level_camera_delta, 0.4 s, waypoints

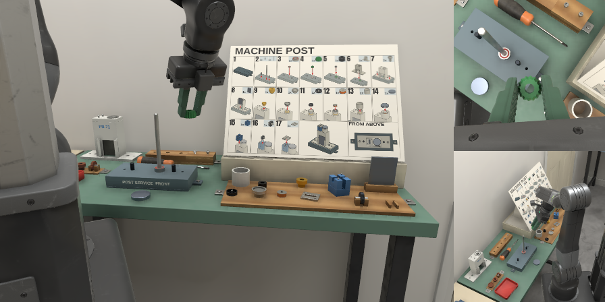R -83 117 718, -23 89 40, 86 -1 52, 26. Camera 303, 0 28 96, 100 1 0

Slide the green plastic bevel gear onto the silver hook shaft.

R429487515500498501490
